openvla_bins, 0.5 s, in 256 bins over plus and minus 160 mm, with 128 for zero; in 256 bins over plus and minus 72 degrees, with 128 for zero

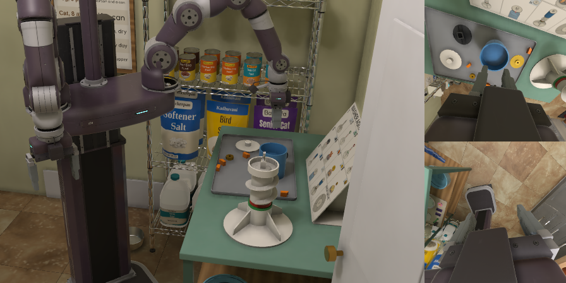R -407 97 1309, -3 89 46, -84 23 -50, 94. L 228 -70 1796, 2 89 45, -3 45 -89, 34. Base. Camera 968, 3 -89 -46

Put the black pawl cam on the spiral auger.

128 128 128 128 128 128 255 146 151 218 128 113 124 91 128 128 128
